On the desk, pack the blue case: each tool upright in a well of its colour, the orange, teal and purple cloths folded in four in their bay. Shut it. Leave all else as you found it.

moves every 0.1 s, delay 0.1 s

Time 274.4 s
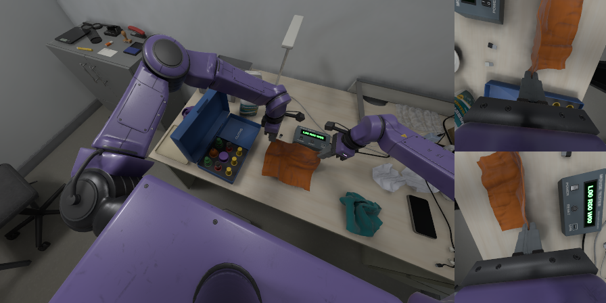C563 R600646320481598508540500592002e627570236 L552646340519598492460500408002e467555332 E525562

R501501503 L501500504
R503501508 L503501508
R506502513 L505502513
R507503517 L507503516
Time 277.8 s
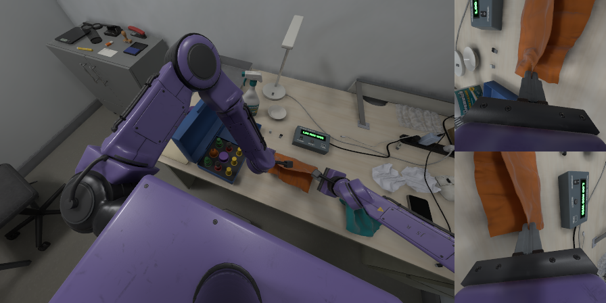C563 R598664305502581559532444576002e631580207 L550664324539581543468556423002e485550322 E525562

R493520485514500494500 L494520481514500494500e528527487
R494517487513499495500 L495517483512500494500e522529490
R495512490509499497500 L496513488509500496500e512525496
R497507494506499498500 L497508492506500497500e505519500
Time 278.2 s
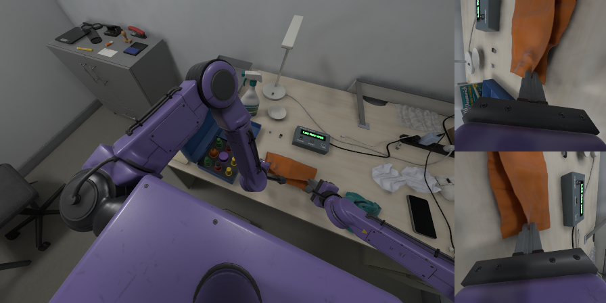C563 R596670300507571570528431567002e630585203 L548670318545571555472569433002e494559319 E525562

hold
R499502499
hold
hold
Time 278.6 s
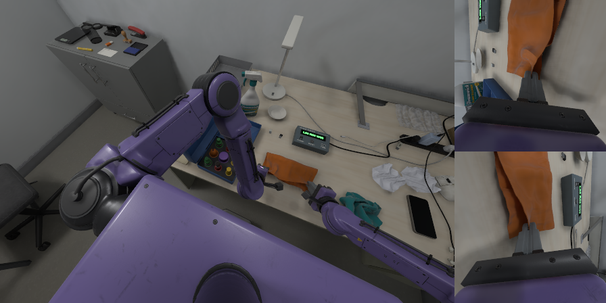C563 R595672298508567574526427563002e630586202 L547672316546567558474573437002e495564318 E525562

hold
R499500499
R498500498 L499500500e495504505
R497501495 L499501499e493507507
R496501493 L498501498e492507508
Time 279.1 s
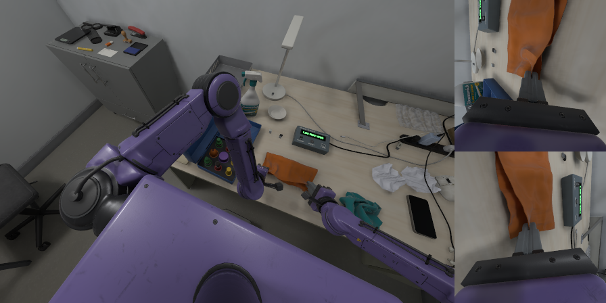C563 R595672298508567574526427563002e630586202 L547672316546567558474573437002e495564319 E525562

R496501493 Le495506505
R497500494 L499501499
R498500496
hold
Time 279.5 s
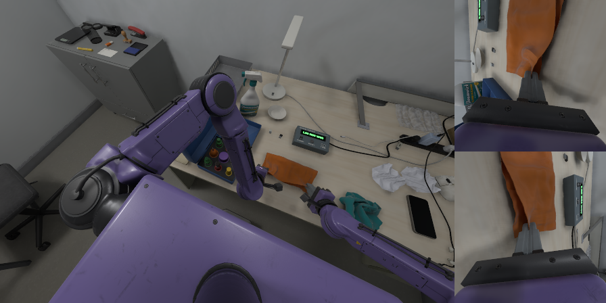C563 R594673296508567574526427563002e629586201 L547673315546567558474573437002e493566321 E525562

hold
hold
R500499501500500500507 L500499501500500500510
R501497503500500500514 L501497502500500500514
R501496504 L501496503
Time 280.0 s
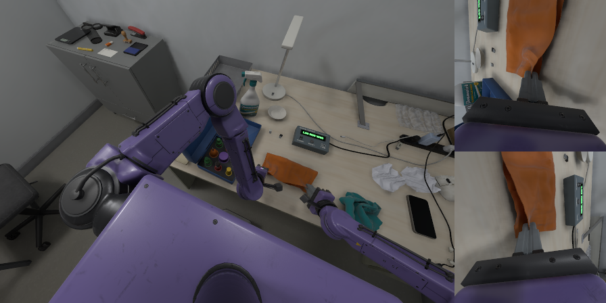C563 R593673295508567574526427563006e629586200 L547673316546567558474573437012e493567321 E525562

R501497504 L501496503
hold
hold
R500499500
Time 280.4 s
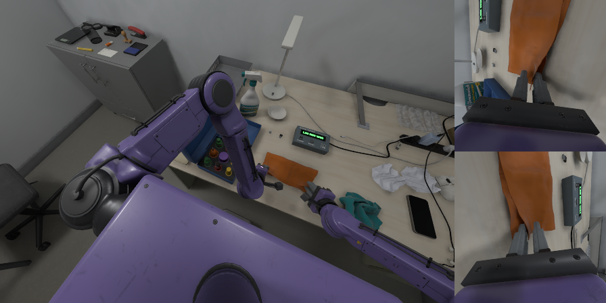C563 R594672296508567574526427563016e629586201 L547672316546567558474573437016e492566321 E525562

hold
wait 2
R501500499 L498500501
R503500497 L496500501
R509499494 L490499502
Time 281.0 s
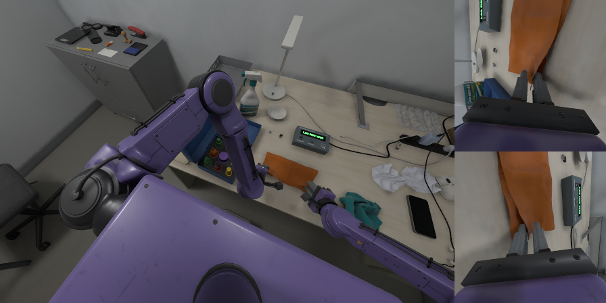C563 R594672296508567574526427563016e629586201 L547672317546567558474573437016e492565321 E525562

R514498490 L483499502
R517496488 L479496502
R516492487 L479492502
R512482488 L483481501
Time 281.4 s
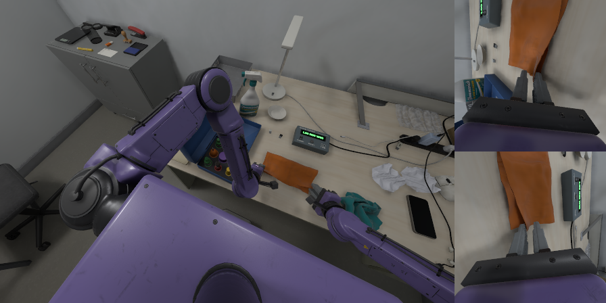C563 R598671293507567574526427563016e629584196 L541671317546567558474573437016e490564322 E525562

R507472491500501500500 L487472499
R503467494499503501500 L491467498498500501500
R501468497497506503500 L492467498497500501500
R500475501494510507500 L492472500494500502500
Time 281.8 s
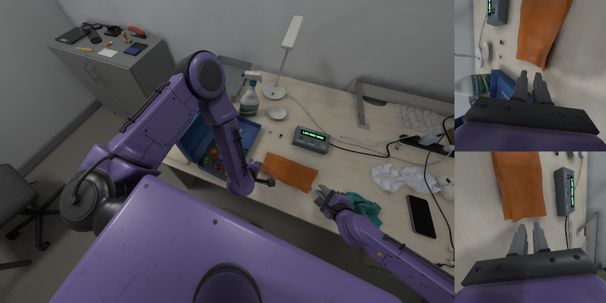C563 R601663290509567574527428563016e627579188 L537663317546567558474572436016e486557324 E525562

R499482504492514510500 L491477502492500503500
R498487506491516512500 L491481504490500504500
R497489507490517512500 L491483504489500505500
R497490507490518512500 L490483504489500505500
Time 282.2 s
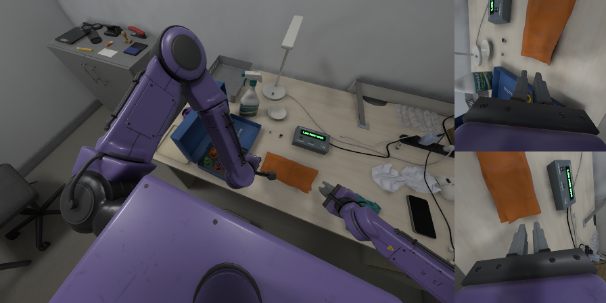C563 R601656291511574566545437563016e627578187 L534655318544574551471566430016e477548326 E525562

R497490507490518512500 L490483504489500504500
R497490506490518513500 L490483504490500504500
R497489506490518513500 L490483504489500504500
R497489506490518513500e503503519 L490483504489500504500
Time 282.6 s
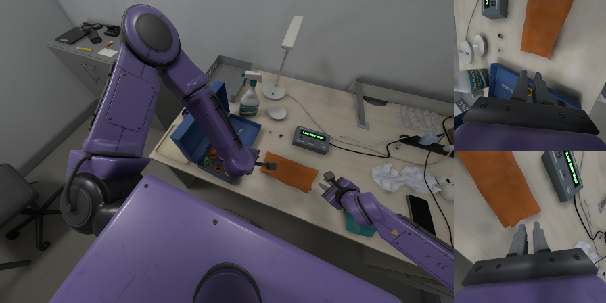C563 R600653294513583555565451558016e629578193 L531649319540582542468555423016e465542328 E525562

R497489506490518512500e504502520 L490483503489500504500
R496489506490518512500 L490483503489500504500
R496489507490518512500 L490482503489500504500
R495489508490518512500 L489482505489500504500
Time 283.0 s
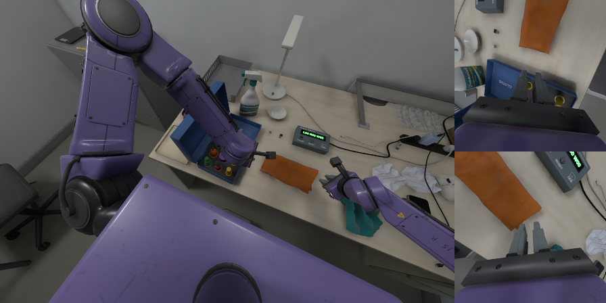C563 R599649296510590543582468548016e630578199 L528644320535588532466544417016e455537327 E525562

R493490509490518511500 L488482505489500504500
R490493512491519509500 L486482507490501503500
R487494515491521507500 L484482508490501501500
R484497517491522506500 L482481510489501500500
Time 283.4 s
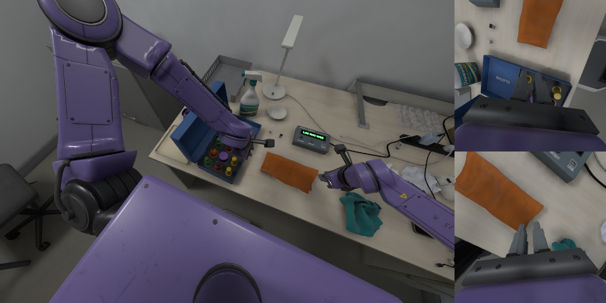C563 R597647299507595531593483532016e631577208 L524638322532592521464532412016e446532324 E525562

R483497518492522506500 L482481511489500500500
R482497518492522505500 L481481511489500500500
R482497518492522505500e493506540 L481481510489501501500
R482497518492522505500e492505538 L482480510490501500500
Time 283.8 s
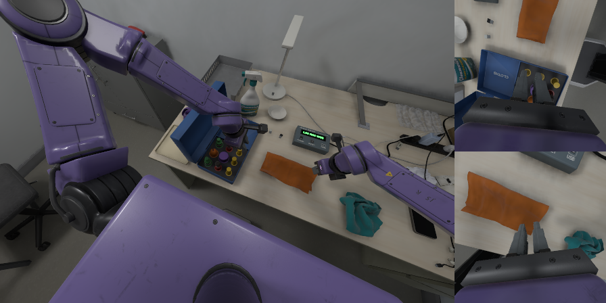C563 R591646305507598520599491509016e631578221 L518631326532594510464521409016e432532322 E525562

R482498518492522505500 L481481510490501500500
R482498518492521505500 L481481510490501500500
R482497518492521505500 L481481510489501500500
R482497517492521505500 L482481509489501500500
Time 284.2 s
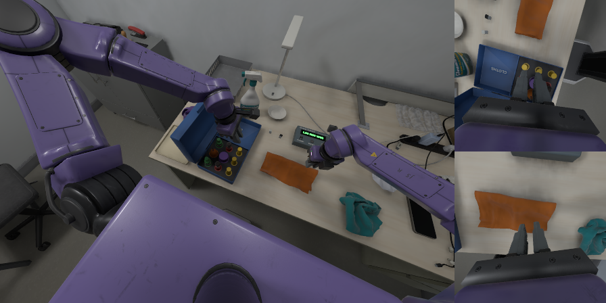C563 R585645311505599510599497485016e628579234 L512625329532595499463511408016e420536321 E525562

R484497516492520505500 L483482509490501500500
R488498512494515504500 L487486507493501500500
R492499508496510502500 L492491505495501501500
L496495502
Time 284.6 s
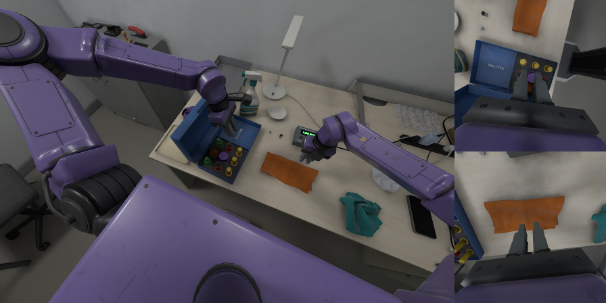C563 R581644315501600501594500465016e624580243 L507620332532594488462502407016e413540319 E525562

hold
hold
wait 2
R500503502
R500509503
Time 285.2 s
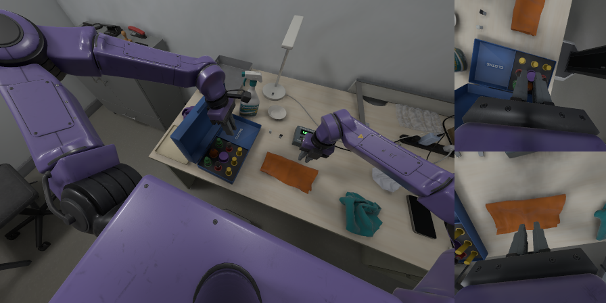C563 R580644316500600500592500462016e623580245 L506619332531594487462500408016e412540319 E525562

R501522507500501500500
R502534511500502500500
R503543515
R503547516501503500500
